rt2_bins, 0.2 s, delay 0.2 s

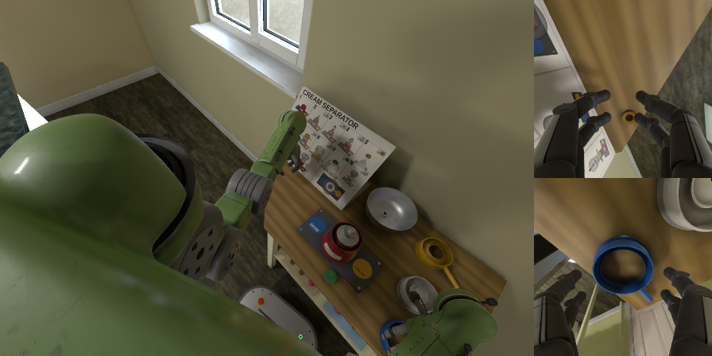R 298 -308 825, -18 -16 -97, 65 -76 0, 115, tips 18 -66 146, 18 65 147, -18 65 147, -18 -65 147. L 575 310 850, -1 -1 -100, -84 54 1, 34, tips 18 25 146, 18 -25 147, -18 -25 146, -18 25 146. Base. Camera 90 43 1589, 44 34 -83, 61 -79 0

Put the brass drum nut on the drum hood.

0 128 128 128 128 128 128 22 128 128 128 128 128 128 128 128 128 128 128 128 134 146 116 128 128 142 185 128 128 128 128 128 128 128 128 128 128 128 128 128 128 128
